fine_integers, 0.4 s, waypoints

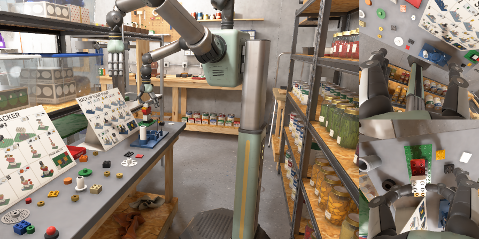R 633 -124 135, 2 -2 -100, -99 -15 -1, 25, tips 0 -23 130, 23 77 145, 0 20 131, -23 78 145. L 464 388 397, 0 -1 -100, 54 -84 0, 126, tips 0 76 145, 23 -74 147, 0 -74 147, -23 -74 147. Base. Camera -353 1418 502, 42 -87 -25, -90 -43 1
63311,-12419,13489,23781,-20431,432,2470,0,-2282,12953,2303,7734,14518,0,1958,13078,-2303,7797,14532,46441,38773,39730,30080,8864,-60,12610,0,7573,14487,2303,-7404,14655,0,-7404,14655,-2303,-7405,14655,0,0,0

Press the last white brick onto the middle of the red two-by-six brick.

63239,-12434,12385,23784,-20440,444,975,0,-1033,12255,2303,7748,14508,0,57,12079,-2303,7834,14465,46385,38786,39749,30088,8866,-58,12610,0,7574,14486,2303,-7404,14655,0,-7405,14655,-2303,-7405,14655,5,-11,-5
